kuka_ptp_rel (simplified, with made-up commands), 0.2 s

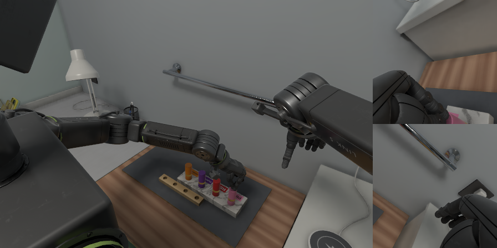R joints 120 49 -110 112 -104 69 -113, 541 -174 1134, 0 0 -100, 100 0 0, 81, tips 13 -10 103, 18 89 104, 3 90 105, -11 90 102, -24 88 86. L joints 62 22 -78 90 43 -59 36, 554 -21 896, 0 0 -100, -82 57 0, 0, tips 13 -38 104, 20 -42 105, 5 -40 105, -8 -35 48, -18 -34 44. Torso joints 758. Base. Camera 79 -296 1478, 58 61 -54, 72 -70 -1

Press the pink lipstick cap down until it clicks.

R: PTP_REL {A1 -0.18, A2 -0.23, A3 -0.03, A4 -0.44, A5 0.06, A6 -0.14, A7 -0.19}
L: PTP_REL {A1 -0.76, A2 -0.26, A3 -0.23, A4 -1.33, A5 -0.37, A6 1.23, A7 -0.52}
L: SET_ring({ring_x 0.1, ring_y 0.6, ring_z 2.5})
L: SET_little({little_x 0.0, little_y 0.0, little_z 1.0})
